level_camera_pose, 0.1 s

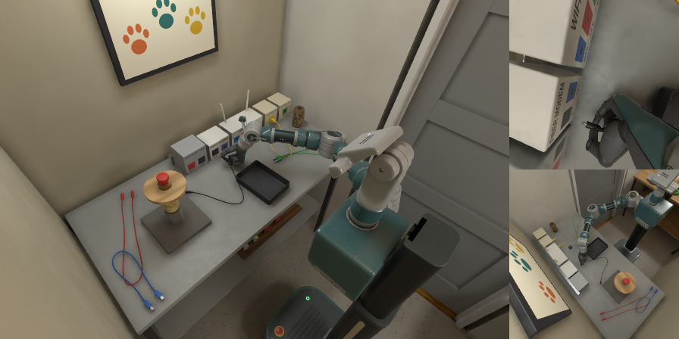R -127 920 932, -88 43 -20, 35 87 34, 0, tips 17 35 106, 19 57 108, 6 45 63, -10 43 55, -22 42 51. Base. Camera 961, 2 73 69, 100 -2 0
R468730483412543480535587534000t500500500i500500500m500500500r500500500l500500500 B500500500

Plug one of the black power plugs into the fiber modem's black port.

R467730484412543481535587533000t502510496i502490494r499500500
